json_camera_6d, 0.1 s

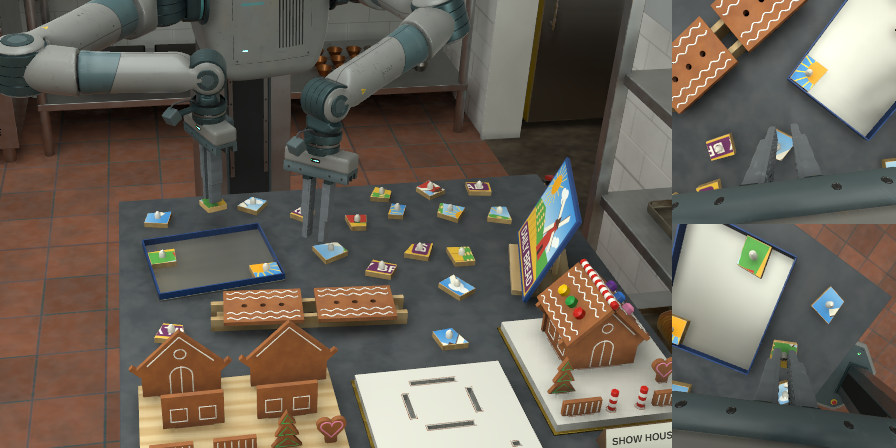R -244 -59 1958, -3 85 53, -56 -45 69, 11. L -39 15 1864, -8 91 41, -90 -24 36, 22. Base. Camera 1048, 3 -85 -52
{"right": {"position": [-0.244, -0.059, 1.958], "rotation": [-0.825, 0.278, -0.492, -0.565, -0.447, 0.694], "gripper": 0.011}, "left": {"position": [-0.039, 0.015, 1.864], "rotation": [-0.423, 0.346, -0.838, -0.903, -0.243, 0.356], "gripper": 0.022}, "base": [0.000, 0.000, 0.000]}

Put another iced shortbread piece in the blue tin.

{"right": {"position": [-0.244, -0.041, 1.928], "rotation": [-0.524, 0.430, -0.735, -0.851, -0.293, 0.435], "gripper": 0.009}, "left": {"position": [0.030, -0.007, 1.905], "rotation": [-0.426, 0.382, -0.820, -0.902, -0.243, 0.356], "gripper": 0.022}, "base": [0.000, 0.000, 0.000]}
